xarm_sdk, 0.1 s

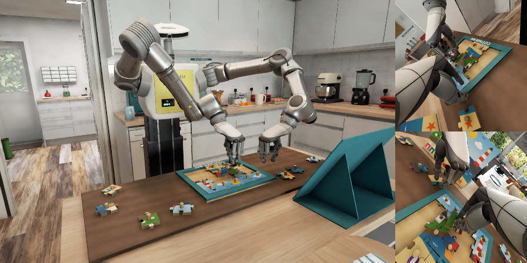R 572 43 90, 1 -1 -100, 96 28 1, 0, tips 16 38 135, 17 61 135, 7 47 73, -10 45 65. L 623 173 82, -1 0 -100, 24 97 -1, 9, tips 16 -32 134, 17 -69 136, 7 -47 80, -11 -44 71. Base. Camera 1257 -472 412, -86 45 -24, 47 88 -3
right.set_servo_cartesian([571.8, 43.4, 90.0, 179.6, 0.9, 106.1])
right.set_gripper_position(0)
right.move_thumb(16.4, 38.1, 134.8)
right.move_index(17.2, 61.4, 135.5)
right.move_middle(7.2, 47.1, 73.0)
right.move_ring(-10.4, 44.8, 65.1)
left.set_servo_cartesian([623.0, 172.8, 81.6, -179.7, -0.6, 166.1])
left.set_gripper_position(77)
left.move_thumb(15.6, -32.5, 133.9)
left.move_index(16.9, -69.2, 135.7)
left.move_middle(6.6, -47.1, 79.7)
left.move_ring(-10.6, -43.7, 71.0)
base.move(0.0, 0.0, 0.0)

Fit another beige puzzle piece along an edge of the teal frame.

right.set_servo_cartesian([576.3, 100.9, 84.0, 178.5, 1.0, 95.5])
right.move_thumb(18.5, 44.0, 133.3)
right.move_index(18.4, 56.1, 133.8)
right.move_middle(7.1, 47.0, 73.7)
right.move_ring(-10.4, 44.1, 65.7)
left.set_servo_cartesian([621.0, 237.9, 81.3, -179.6, -0.6, 184.1])
left.set_gripper_position(81)
left.move_thumb(15.4, -32.4, 133.9)
left.move_index(16.3, -68.3, 135.7)
left.move_middle(6.4, -47.1, 79.2)
left.move_ring(-10.6, -43.7, 71.1)
base.move(-0.1, 0.1, 0.0)
